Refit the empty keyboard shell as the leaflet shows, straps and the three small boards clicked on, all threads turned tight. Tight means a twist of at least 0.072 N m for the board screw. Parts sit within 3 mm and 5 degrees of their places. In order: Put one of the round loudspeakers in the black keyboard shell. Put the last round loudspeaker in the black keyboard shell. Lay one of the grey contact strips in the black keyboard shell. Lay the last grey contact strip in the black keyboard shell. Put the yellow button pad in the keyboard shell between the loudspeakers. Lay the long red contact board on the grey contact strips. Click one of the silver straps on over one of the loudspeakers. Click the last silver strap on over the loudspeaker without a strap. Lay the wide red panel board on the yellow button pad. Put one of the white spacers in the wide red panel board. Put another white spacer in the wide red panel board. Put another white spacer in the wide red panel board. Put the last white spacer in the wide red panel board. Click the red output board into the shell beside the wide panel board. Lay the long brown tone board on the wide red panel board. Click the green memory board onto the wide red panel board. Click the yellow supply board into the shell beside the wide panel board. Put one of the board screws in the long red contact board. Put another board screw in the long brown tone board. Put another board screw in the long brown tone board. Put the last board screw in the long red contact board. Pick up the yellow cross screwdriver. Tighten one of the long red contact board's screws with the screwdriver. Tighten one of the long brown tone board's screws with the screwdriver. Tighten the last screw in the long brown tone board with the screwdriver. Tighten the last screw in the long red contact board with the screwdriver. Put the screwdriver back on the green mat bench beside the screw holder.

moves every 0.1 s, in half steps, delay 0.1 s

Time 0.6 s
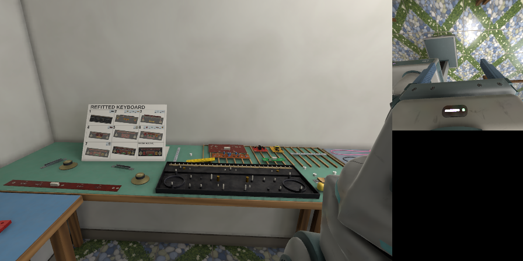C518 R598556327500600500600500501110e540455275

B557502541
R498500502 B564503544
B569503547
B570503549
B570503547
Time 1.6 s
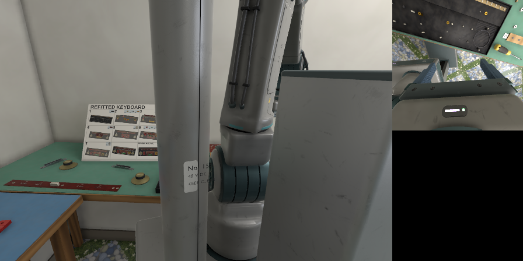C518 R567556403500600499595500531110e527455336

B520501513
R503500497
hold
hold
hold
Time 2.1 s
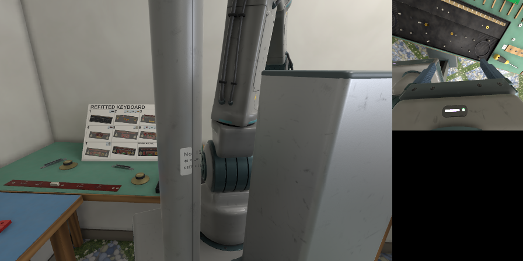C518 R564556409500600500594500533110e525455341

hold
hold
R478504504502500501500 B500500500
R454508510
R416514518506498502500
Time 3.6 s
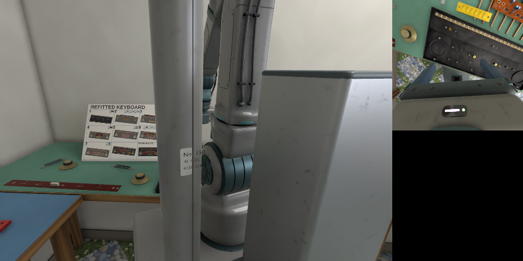C518 R496567423495599515593499537096e520455347

R365520530509496507460
R363520528509496507478
R363520528509498505500
R363520529511498505500
R365520530511498505500
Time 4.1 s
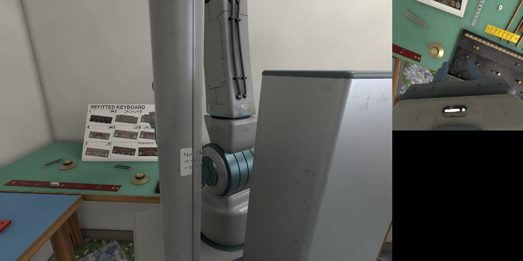C518 R463572430492597522592499539048e507457363

R365520528509496505500
R365520528509496505500
R365520530509498507500
R367518529509498507500e412538533
R367518529509498505500
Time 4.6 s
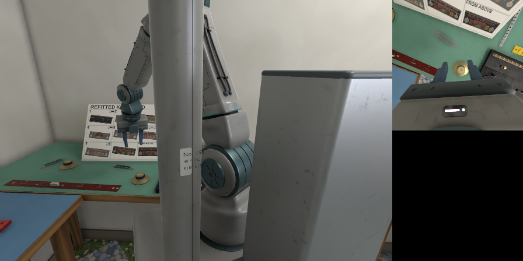C518 R429577437487595528591500541048e488465375

R365518528511496505500
R365520528511498505500
R367520529509498505500
R367518529509498505500
R367518531509498505500
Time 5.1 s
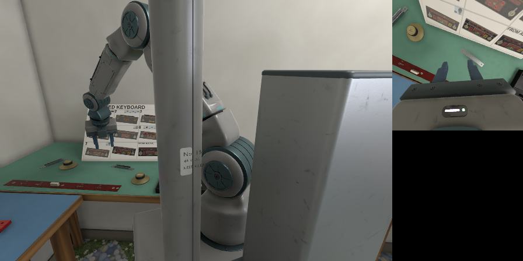C518 R395583444484592535590500543048e465479380

R366518531509496505500
R367520529509496505500
R369522529509498505500
R371526528511498505500
R382538527509498505500
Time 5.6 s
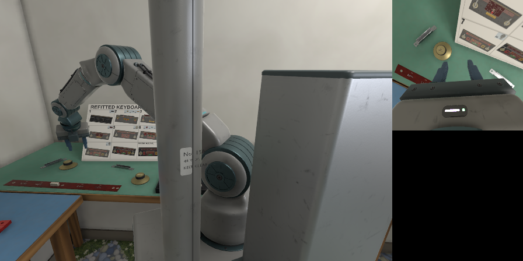C518 R362588451480589541589500545048e445503384

R398550523507496504500
R431554518505498504500
R464550510
R488530507
hold
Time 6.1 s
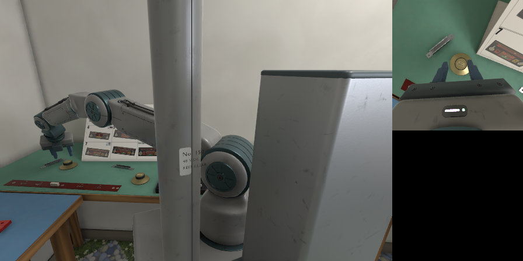C518 R347600454478587544589500546048e435528387

hold
hold
hold
hold
R510506503
R517514507
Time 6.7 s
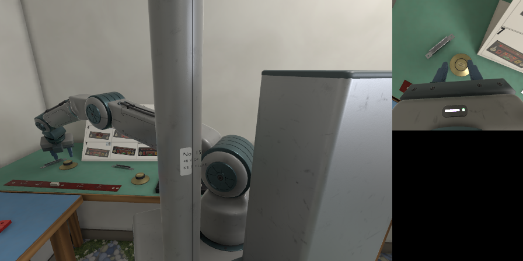C518 R347601454477587544589500546048e436527387

R515524506
R506530502
R500534500
R500528500502500501500
hold
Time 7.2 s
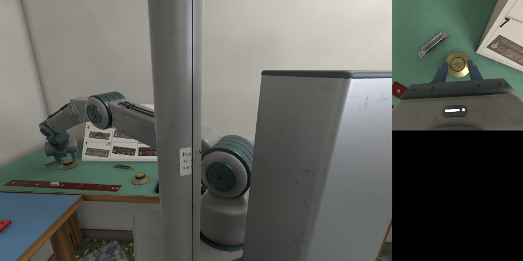C518 R349608455477587544589500546048e435528388

R500506500
R500500500
R502500501500500500460
R500498500500500500460
R500498500500500500460
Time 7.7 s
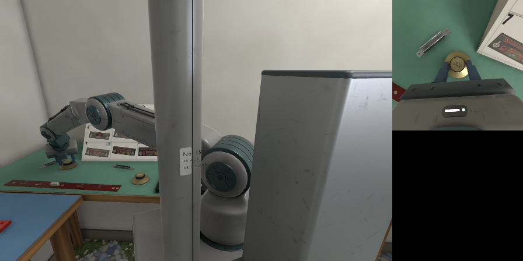C518 R349608455477586545589500546037e435529387

R500500500500500500490
R500500500500500500490
R500500500500500500490
hold
hold
hold
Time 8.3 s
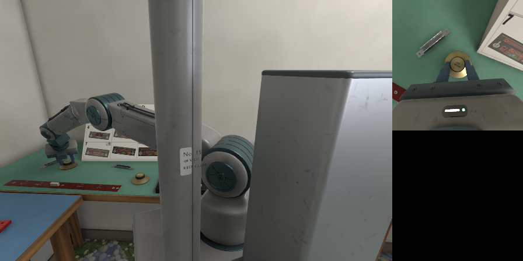C518 R349609455477587545589500546037e435529387

hold
R502476501
R507450498
R527418493499506502500
R554408486500514500500
R587420479500524500500
R614448472500532500500
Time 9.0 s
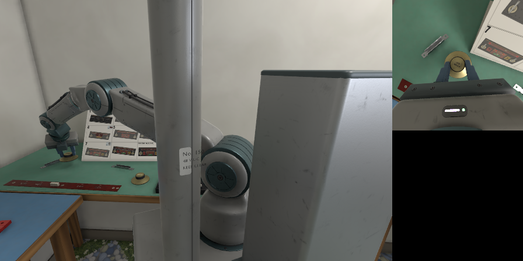C518 R356593453480586546591500540037e441509382

R633478469500538500500
R638492467498540499500
R641502465498540499500
R641502465498540499500
R641502465501540498500
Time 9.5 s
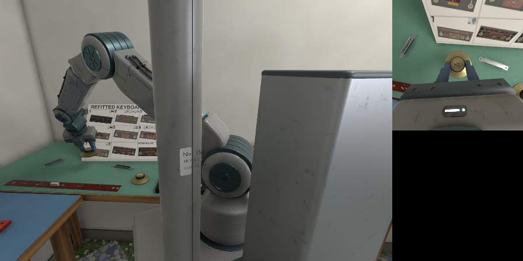C518 R389588445495586550600501509037e451487368

R641502465501540498500
R641504465499540498500e538456461
R641504463498540499500e540460468
R641502463498540499500
R640502463500540500500
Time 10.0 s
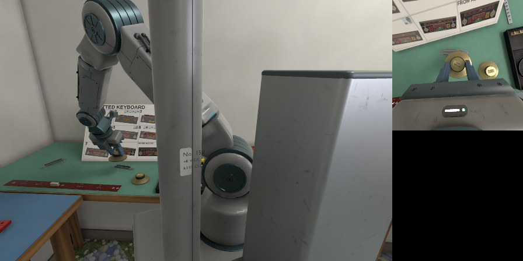C518 R424588436512587548597501476037e461475357

R639502465501540498500
R639504465501540498500
R638504462499540498500
R635510464498538499500
R626524467500536500500
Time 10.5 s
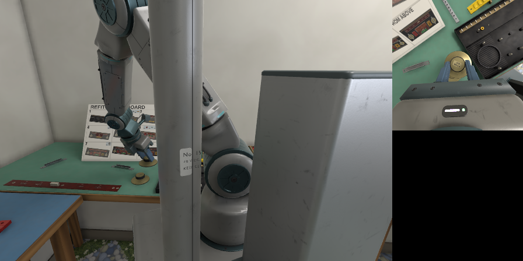C518 R459589426528587542583500445037e470468352

R610540471501532498500
R571552479501520498500
R532552490500510500500
R509534498
hold
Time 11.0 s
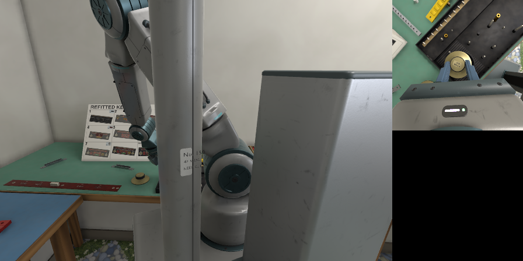C518 R478599421535586536571500430037e463473353

hold
hold
hold
hold
R506510493501500498500
R510520488
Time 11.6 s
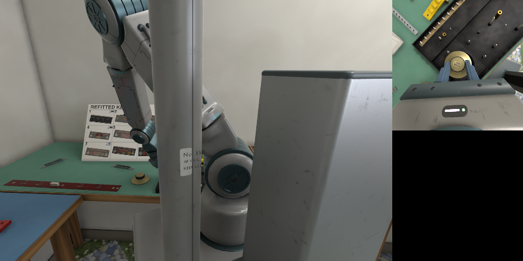C518 R478600421535587536571500430037e462474353

R507524490
R503520497
R502518499
R500518500
hold
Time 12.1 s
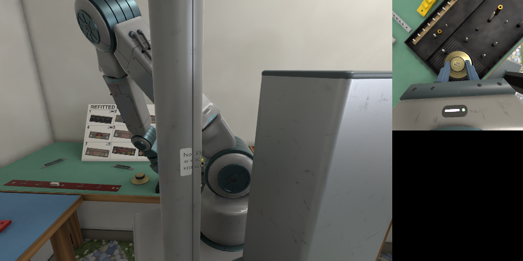C518 R480605419536586536571500430037e457478354

R500504500
hold
hold
R500502500498500499510
R500502500498500499508
hold
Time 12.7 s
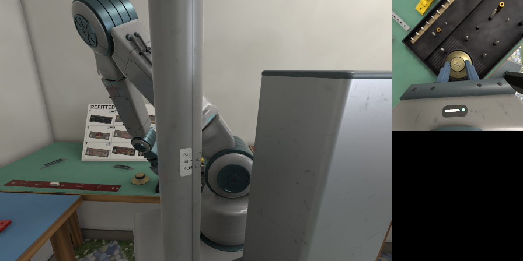C518 R479606419536586535571499430045e457478354

hold
hold
hold
R502480501
R496460501499500502500
R465446507491494510500
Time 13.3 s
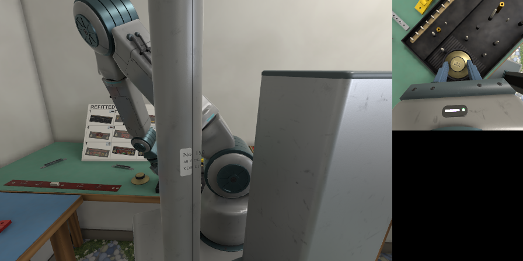C518 R479604419536586535571499430045e461475353

R430446513478488519504
R398462521467484528500
R385482523462482531500
R377506521462480533500
R382520520462480531500
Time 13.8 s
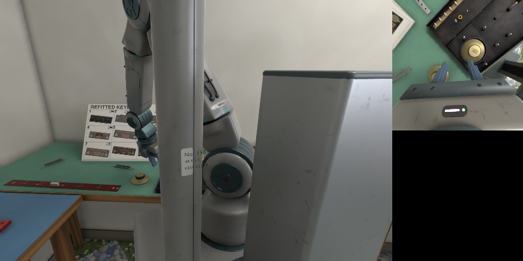C518 R458595423515597517579499438049e478467370

R413532515471486523500
R448538508482492513500
R477530500492496506500
R492514500497498503500
hold
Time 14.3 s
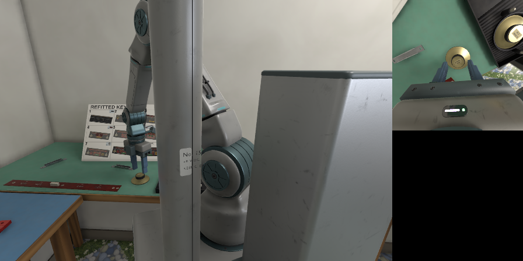C518 R443602426501600500584500446049e476473382

hold
R503512497
R504524495
R503532497
R501530498
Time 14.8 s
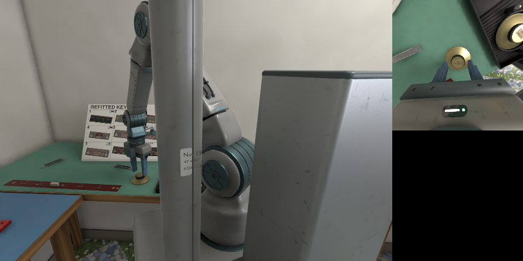C518 R443605425500600500584500446049e475475384

R502520501
hold
R500500500
R501498498500500500460
R501500498500500500460
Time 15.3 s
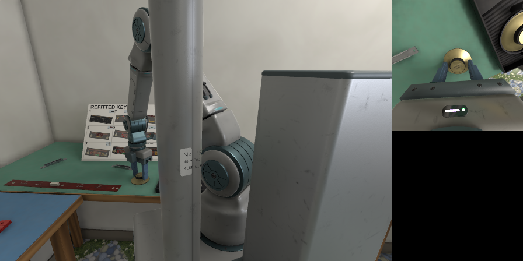C518 R443609425500600500584500446046e473476385

R500500500500500500463
hold
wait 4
R502476501
R506450500
R526420497
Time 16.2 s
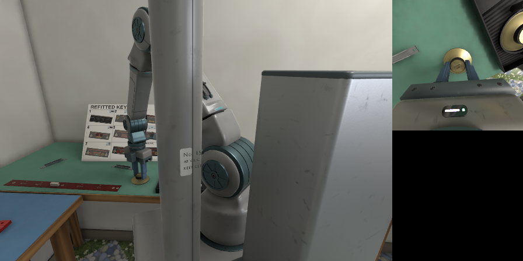C518 R443606425500600500584500446037e476474383

R554408494
R589420494
R615448491
R631476492
R636492491
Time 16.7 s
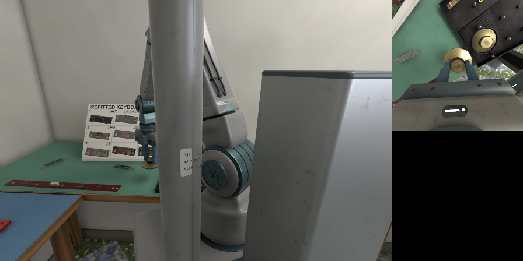C518 R462588423500600500584500446037e495462373

R640500490
R640502490
R638500489
R638500491
R640500492
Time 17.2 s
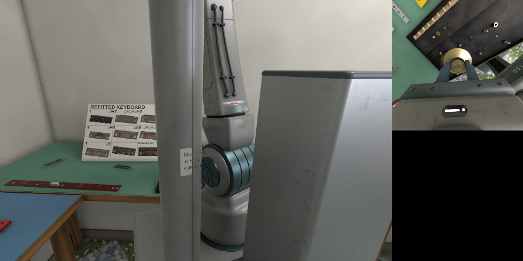C518 R497588420500600500584500446037e509458368

R640500492
R640500490
R640500490
R640500492
R641500493
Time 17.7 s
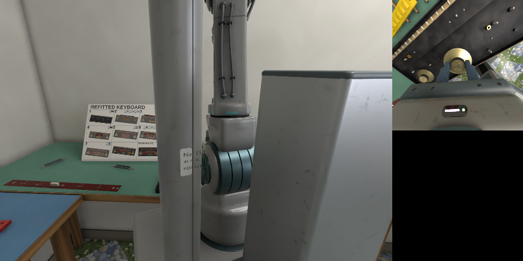C518 R531588417499600500584501446037e519457368

R641500493
R642498491
R641498493
R640498492
R640502492
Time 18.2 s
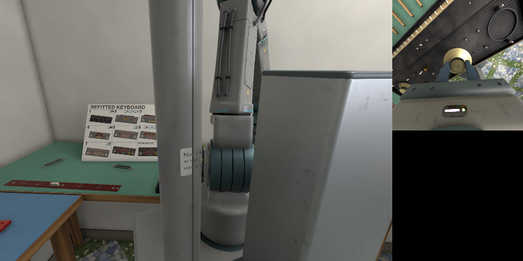C518 R566588415499600500584500446037e528460376

R636506491501500498500e566524540
R626522490
R610536492
R572550496
R535550500
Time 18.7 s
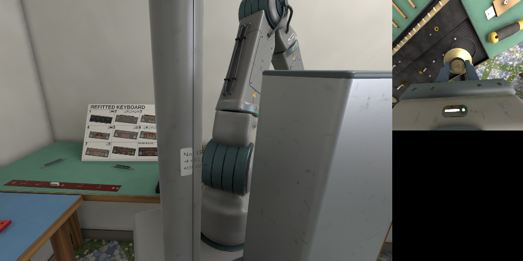C518 R597593412499600500584500446037e546469387

R508532500
R501512502
hold
hold
hold
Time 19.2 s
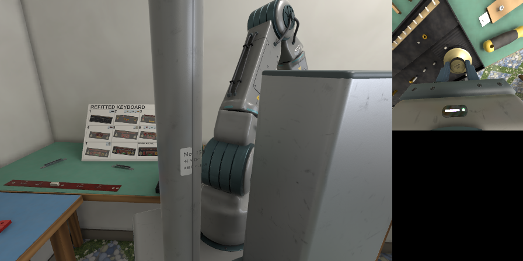C518 R600599412500600500584500446037e549471390

R495514496
R493530496
R493536496
R496530499
R499524498
R500520500
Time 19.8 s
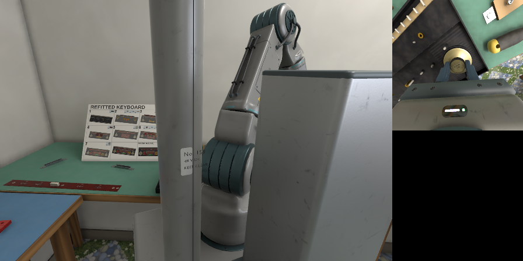C518 R598606412500600500584500446037e552474393

R500512500
hold
hold
R500502500500500500510
R498502499500500500508
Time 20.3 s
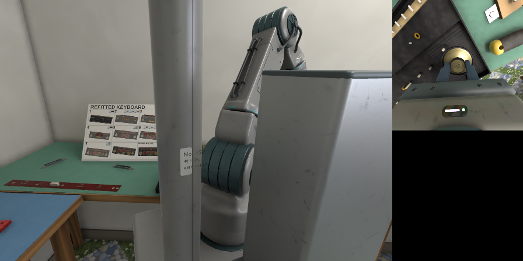C518 R598608411500600500584500446037e553475393

hold
R500500500
hold
hold
R500478500
R503456505498496499500
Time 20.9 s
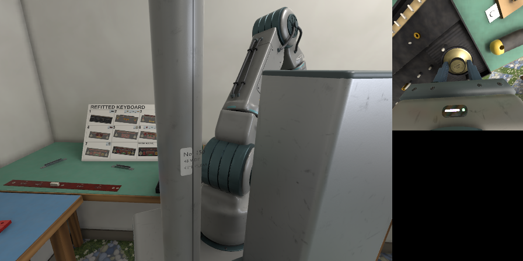C518 R598608411500600500584500446045e552474393

R513434527498478501500
R529430552495456503500
R544444579491434502500
R555466599489418501482
R561486609487410501500
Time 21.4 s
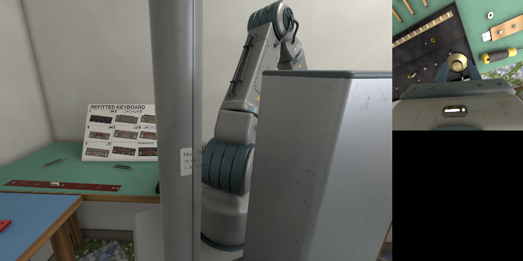C518 R605593423499600496597500477045e551474394

R566494612488408499500
R564498612488408497500
R565498614489408495500
R567498615490408493500
R567498615492406491500
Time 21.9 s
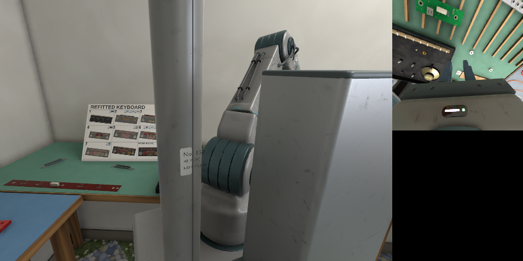C518 R621592452507599487584501554027e561491408

R567500615495408490500
R565506614495410488500
R560520609497416489500
R553534598499424489500
R537544567500448492500
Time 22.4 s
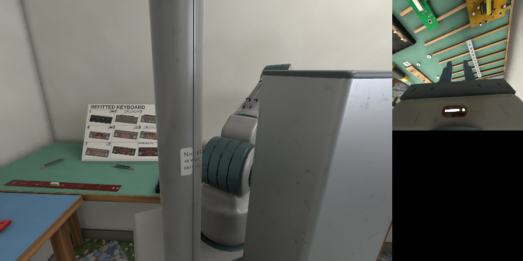C518 R637595479523597494522501598027e571515418

R521544537502472494500
R506528514
hold
R502500501502500501500
R500500500
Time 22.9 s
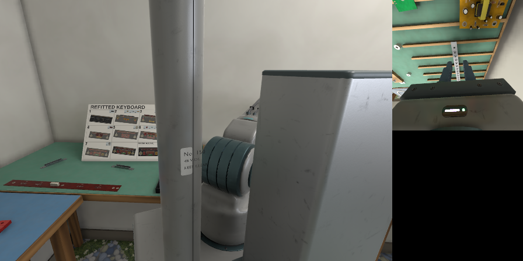C518 R641602486526596499504500600027e573522420

hold
R499508498
R500522494
R500536492
R502542494
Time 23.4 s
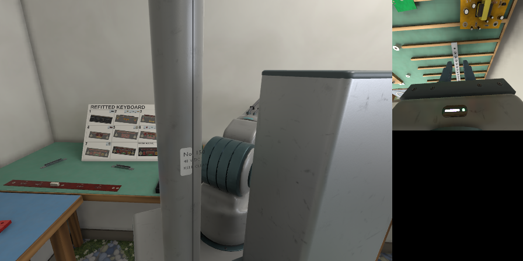C518 R641605485526597499503500600027e573523419

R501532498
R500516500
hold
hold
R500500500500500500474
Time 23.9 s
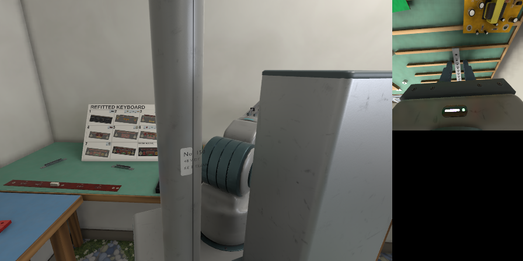C518 R641610485526597499504500600027e574525420

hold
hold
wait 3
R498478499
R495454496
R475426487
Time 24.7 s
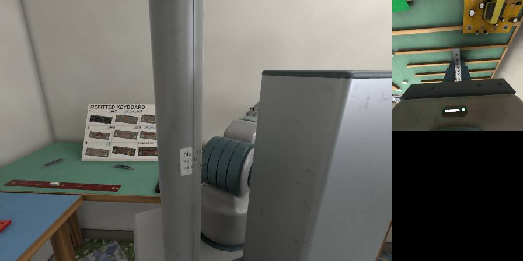C518 R641608485526597499504500600013e573522419

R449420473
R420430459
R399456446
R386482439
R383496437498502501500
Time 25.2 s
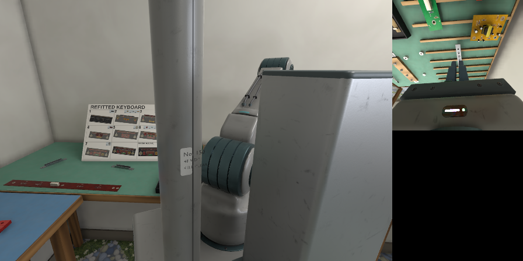C518 R624592476526596500503499600000e560494411

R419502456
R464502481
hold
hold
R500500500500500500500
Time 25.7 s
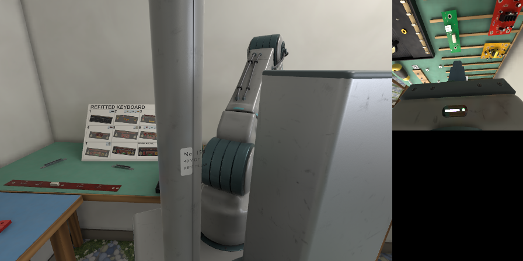C518 R611592469526597499504500600000e554487408

hold
hold
R502500501
R518502503499500502500
R542504506501498504500
R578506512500496506500
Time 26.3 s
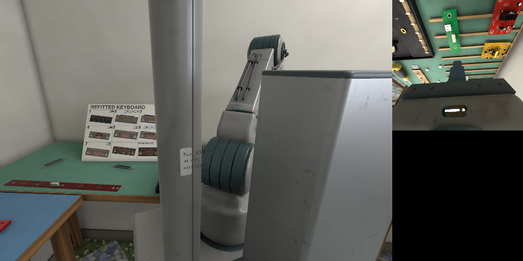C518 R613592470525597498504500600000e557489408

R604508515500494508526
R617512519499494510500
R619516519501494511500
R611526519502494509500
R597536517502496509500
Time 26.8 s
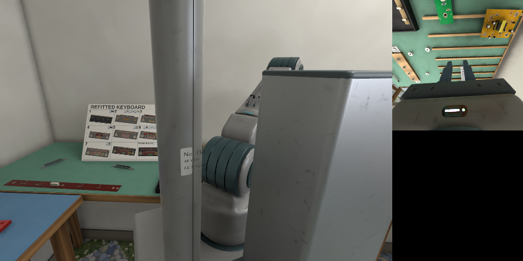C518 R639596474517598500499501600026e577510411

R567544513
R540542507501498502500
R515526504
hold
hold
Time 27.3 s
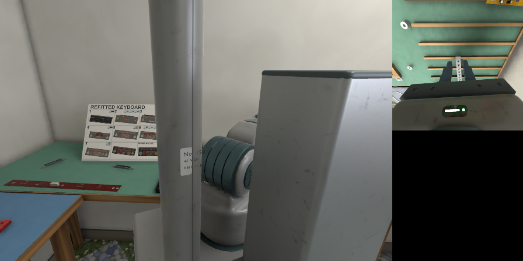C518 R651605475513599500497500600026e584529413

hold
hold
R499512502500502500500
R499524502501504498500
R499532502
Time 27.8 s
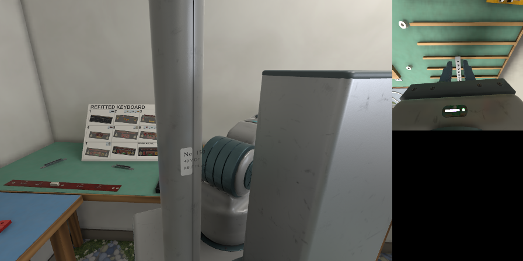C518 R651606476514599500498500600026e584530413

R499526502
R500516500
hold
hold
R500502500500500500474
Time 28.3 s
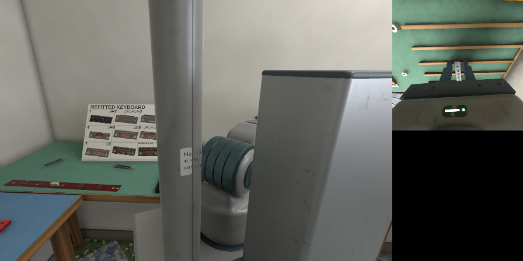C518 R651610476514599500499500600026e584531413

hold
hold
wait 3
R500480500
R496456499
R476424491
